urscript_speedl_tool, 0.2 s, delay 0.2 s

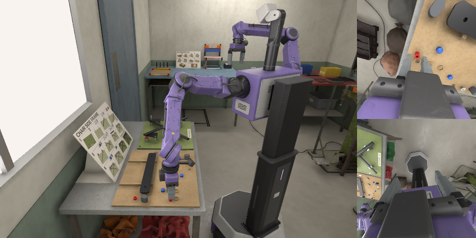R 388 238 1455, 0 100 0, 88 0 47, 94. L -28 646 674, 0 100 0, -17 0 99, 28. Base. Camera 702, 0 41 91, 100 -1 0

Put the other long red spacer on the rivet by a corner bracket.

speedl(in_tool([0.000, 0.000, 0.000, 0.00, 0.00, 0.00]), a=5) # right
rq_move(0) # right
speedl(in_tool([-0.001, 0.006, 0.058, 0.00, 0.00, 0.00]), a=5) # left
rq_move(178) # left
set_base([0.000, 0.000, 0.00])
